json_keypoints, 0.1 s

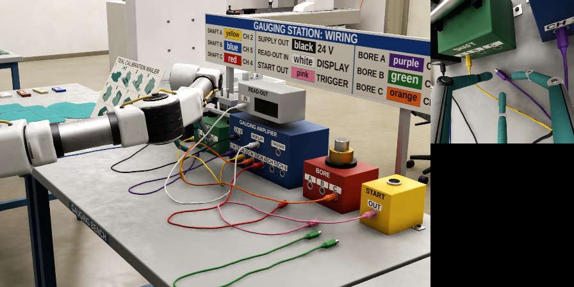R 732 187 901, 29 49 -82, -42 -71 -57, 43, tips 0 -28 200, 24 13 200, -24 14 199. Base. Camera 61 -1521 1447, 38 88 -28, 92 -40 -1
{"arm": {"points": [697.1, 128.4, 999.6, 744.9, 209.3, 918.6, 718.3, 165.0, 883.0], "thumb": [0.0, -28.3, 199.7], "index": [24.0, 13.5, 199.7], "middle": [-23.8, 14.0, 199.5]}, "base": [0.0, 0.0, 0.000]}

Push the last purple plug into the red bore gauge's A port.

{"arm": {"points": [701.4, 136.0, 987.7, 748.4, 213.8, 904.5, 724.9, 174.6, 873.1], "thumb": [0.0, -23.3, 199.7], "index": [20.0, 11.5, 199.7], "middle": [-20.3, 11.5, 199.5]}, "base": [-0.2, 0.1, 0.000]}
